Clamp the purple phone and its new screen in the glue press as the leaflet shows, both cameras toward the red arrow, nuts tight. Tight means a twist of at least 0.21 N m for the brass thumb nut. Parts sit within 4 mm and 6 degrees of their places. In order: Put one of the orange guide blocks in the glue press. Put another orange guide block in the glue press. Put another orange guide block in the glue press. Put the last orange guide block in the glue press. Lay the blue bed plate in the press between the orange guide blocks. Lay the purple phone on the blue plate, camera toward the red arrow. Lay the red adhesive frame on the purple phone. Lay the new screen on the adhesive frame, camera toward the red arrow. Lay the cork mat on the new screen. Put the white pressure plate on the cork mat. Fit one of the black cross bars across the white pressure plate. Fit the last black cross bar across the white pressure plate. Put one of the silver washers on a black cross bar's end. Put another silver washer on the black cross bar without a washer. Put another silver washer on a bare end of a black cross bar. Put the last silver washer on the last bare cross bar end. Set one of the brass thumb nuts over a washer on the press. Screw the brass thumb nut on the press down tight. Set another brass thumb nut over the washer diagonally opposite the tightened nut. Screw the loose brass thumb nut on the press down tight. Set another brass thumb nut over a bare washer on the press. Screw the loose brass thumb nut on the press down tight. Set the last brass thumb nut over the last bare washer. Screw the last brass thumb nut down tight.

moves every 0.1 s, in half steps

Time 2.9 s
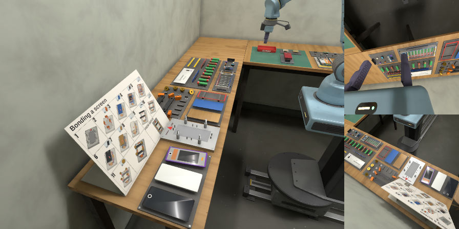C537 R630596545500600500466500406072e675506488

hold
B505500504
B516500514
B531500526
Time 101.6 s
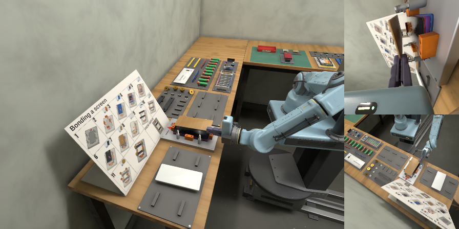C537 R531642404409509541509600497002e641584392

R492530490499498496500
R500520500
R500506500
hold
hold
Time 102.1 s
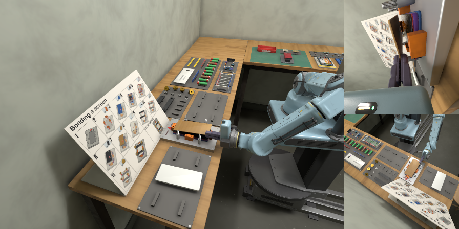C537 R530646404409511541510599497002e639587391

hold
hold
hold
R500500502
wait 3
R500498498
R501498496498498500500
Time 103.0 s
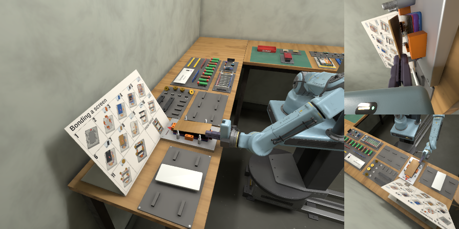C537 R530646404409511541510599497002e639587391

R501500496498496500500e507504496
R500504498e505508495
R500506498
R500508500
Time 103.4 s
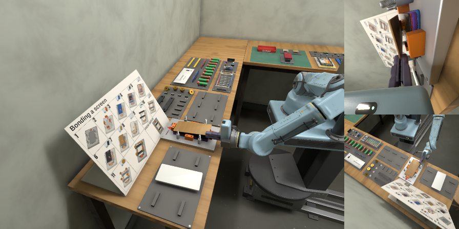C537 R530646404409511539511599497002e640587391

R500508500
R498506501
R496504501
R498504500
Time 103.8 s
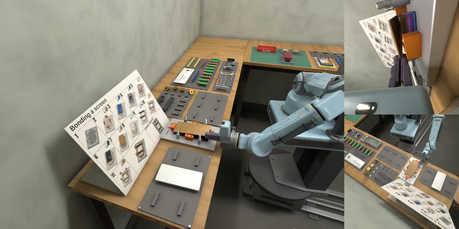C537 R530648404409511539511599497002e639588390

hold
hold
hold
R500502502495500486511
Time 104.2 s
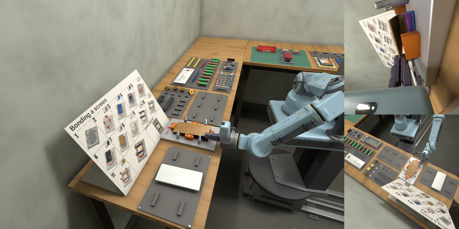C537 R530648404409512539512599496002e639589390

R500504500490500473500
R500506502489500468500
R500506498489500468500
R502504500489500468500
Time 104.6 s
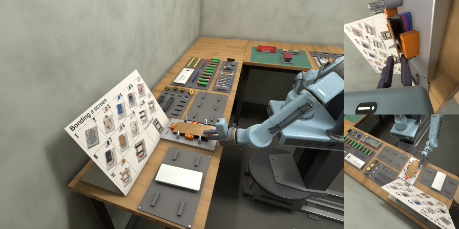C537 R530649404414536537534593488017e635577398

R502502500489500468500
R502502500487500468500
R502502499489500470500
R507500496494500482500
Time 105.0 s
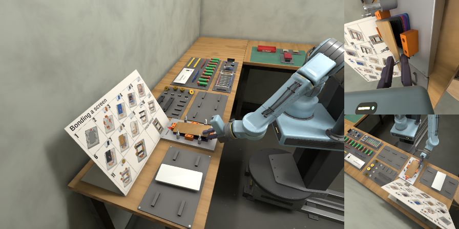C537 R531649404425557534553582481017e628567410

R512502495
R514510495
R513516497
R511514497
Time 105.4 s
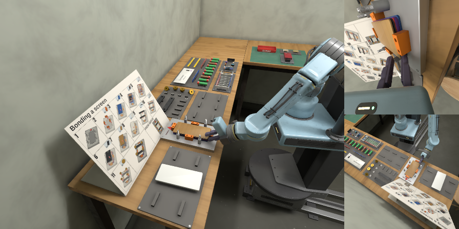C537 R534652403425557533554582481017e628567410

R507504498
R504500499498500500500
hold
R500500500
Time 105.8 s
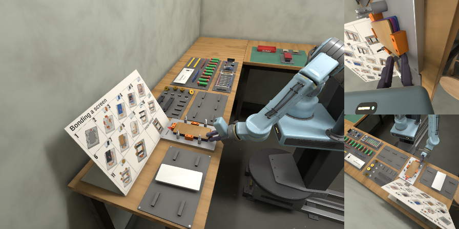C537 R534652402425558533554582481017e629567410

hold
hold
hold
R504474499
R504452493
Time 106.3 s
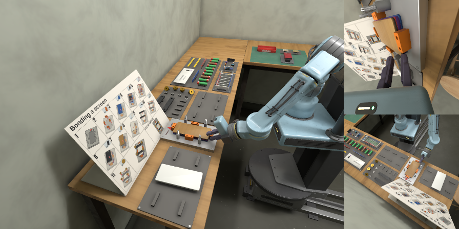C537 R535648402425558533554582481017e629565411

R483454467500498506500
R456474438503494511500
R442488420503492511500
R436494416503494513500
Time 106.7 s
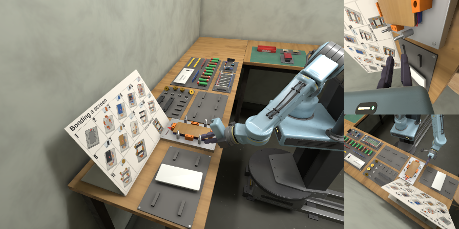C537 R525642388420552531549586484017e627569408

R435500412502492515500
R437504412502492515500
R440506419501494515500
R441508422501492513500
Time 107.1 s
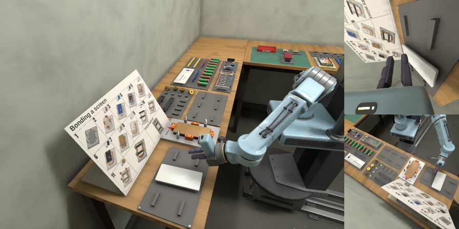C537 R512644370414543527541590488017e618587402

R451512432501492511500
R460516447501494511500
R464520452501496511500
R477518469
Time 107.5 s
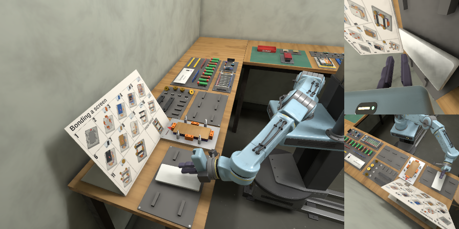C537 R503647358410537525535593490017e609608399

R491516487
R499506498
hold
hold
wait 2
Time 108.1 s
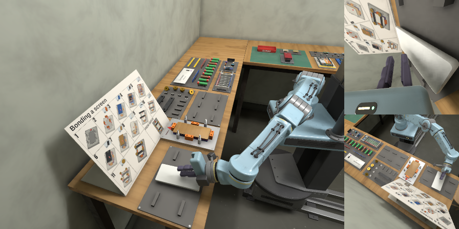C537 R503649358410536524535593490017e608613400

R502504500
R504516499
R507522498500498500500
R504516499
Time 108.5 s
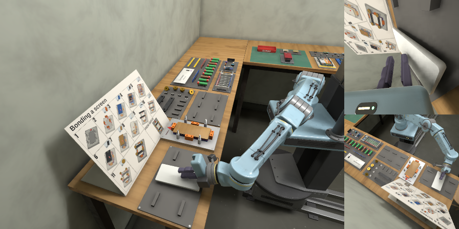C537 R504652357410536524535593491017e608614399

R502506500
R500508500
R502506500
R511506497
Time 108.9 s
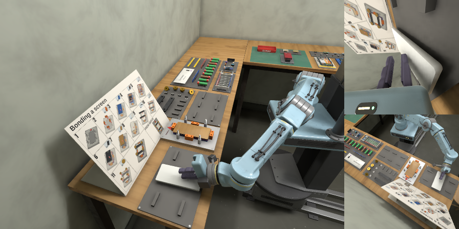C537 R504652357410535524534594491017e609613399

R520506493
R525506492
R524504494
R522504493
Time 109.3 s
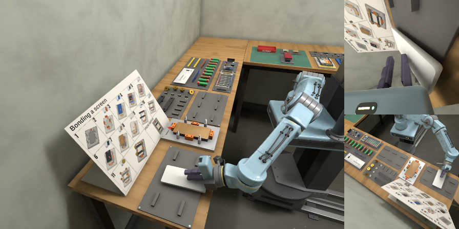C537 R509652356410536524534593491017e613610397

R520504493
hold
hold
hold
R500496500500500500500
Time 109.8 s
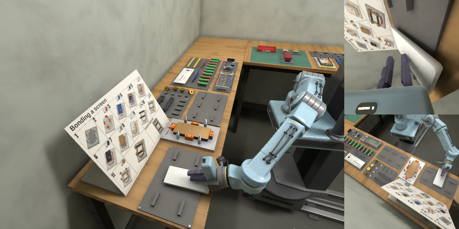C537 R511652355410536524534593491017e615608396

R505494495501500502500
R531492477503500511500
R560494457505500522500
R572496450508500527500
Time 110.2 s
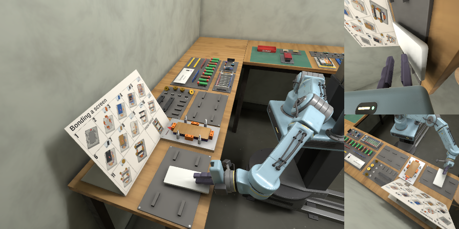C537 R518651350407527524526596493017e621609391

R565498452508500527500
R546512466506500524500
R525524482505500520500
R508528494503500513500
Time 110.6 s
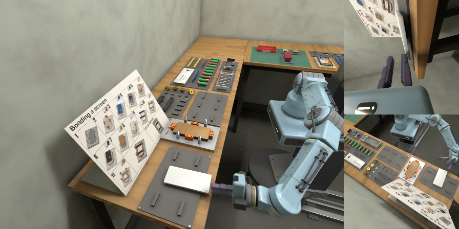C537 R528653342404509525509600498017e630619385

R500524498500500506500
hold
R498504500
hold
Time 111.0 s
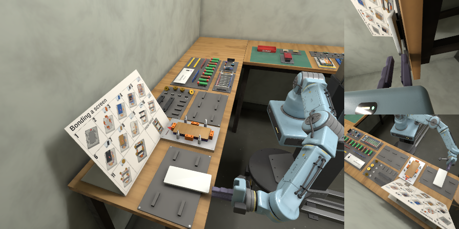C537 R529656342403506525506600498017e630623385

R500502500502500500500
hold
hold
R495502503500500502500
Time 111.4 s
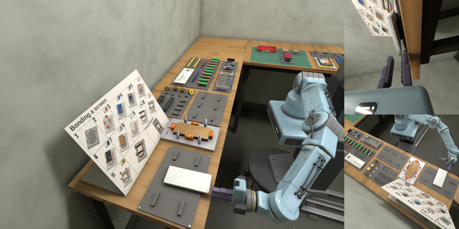C537 R529656342403506525506600499017e630623385

R488504505498498501500
R482504506
R480500505
R478500505
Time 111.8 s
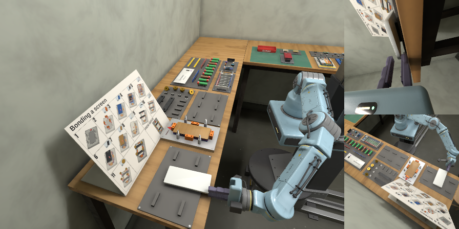C537 R525657343403505524505600498017e628624386

R478500505
R484500504
R493500502500500500483
R498498500
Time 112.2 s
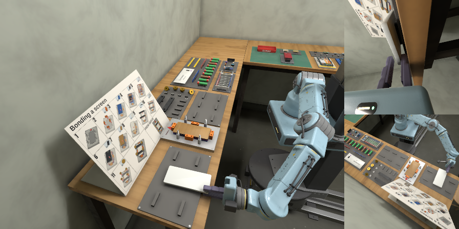C537 R522657344403505524505600498016e625626387

R500494500
R500490500
R500488500
R500494500
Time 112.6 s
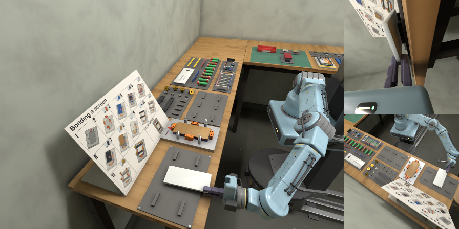C537 R522655344403505524505600498007e625625387

hold
hold
R500474506
R502450515
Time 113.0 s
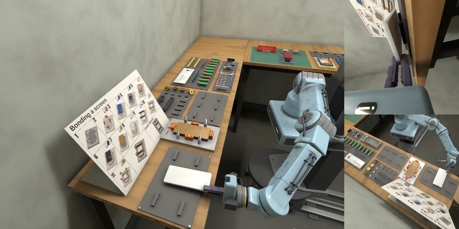C537 R522653345403505524505600498007e626622387

R507446537500502500500
R510458560
R513466580500504500500
R515474590500506500500
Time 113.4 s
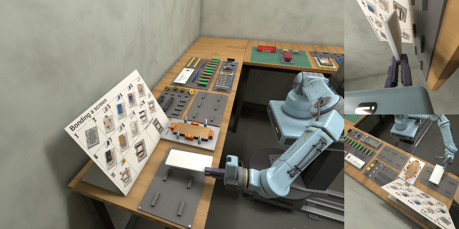C537 R524643356403506525505600498007e634605387

R515482596500506498500
R515486598
R515492598500504500500
R515498598500504500500e518460511
